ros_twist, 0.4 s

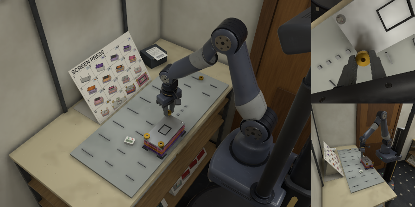R 453 23 110, 0 0 -100, 24 97 0, 25. Base. Camera -94 852 1153, 42 -57 -71, -80 -60 -1

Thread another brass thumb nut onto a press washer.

twist: {linear: {x: 0.001, y: 0.001, z: -0.012}, angular: {x: 0.00, y: 0.00, z: 0.00}}
gripper: {position: 0.016}
cmd_vel: {linear: {x: 0.000, y: 0.000}, angular: {z: 0.000}}
